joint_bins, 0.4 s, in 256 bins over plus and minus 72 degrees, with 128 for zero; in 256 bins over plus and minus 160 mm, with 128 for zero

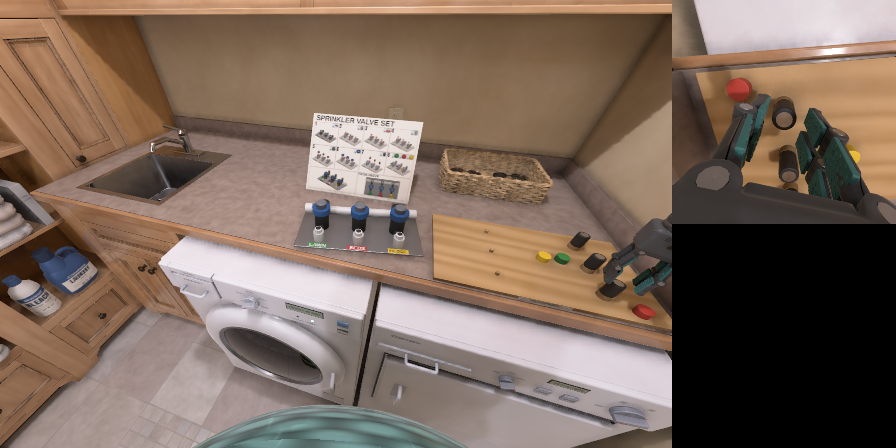R joints 165 36 -26 108 -34 -46 -161, 558 -638 89, 0 1 -100, 53 85 1, 43. Torso joints 660. Base. Camera 134 7 558, 76 7 -65, 10 -100 0

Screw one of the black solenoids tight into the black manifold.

125 129 128 129 127 131 129 98 128 128 128 128
